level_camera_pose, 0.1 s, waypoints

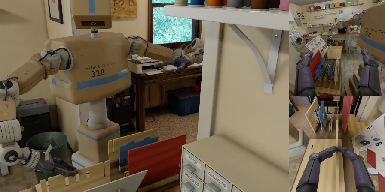R -260 614 867, 72 57 40, 47 3 -88, 0, tips 0 -7 145, 0 8 146. L 107 347 1323, -79 13 -60, -60 5 80, 126, tips 0 75 146, 0 -74 147. Base. Camera 777, 0 35 94, 100 0 0
R435654467572557540547503412000t500500500i500500500 L527587581421513440440505580126t500500500i500500500 B500500500

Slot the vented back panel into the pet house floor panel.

R435652467572557540547503412001t500524485i500463475 B501500500
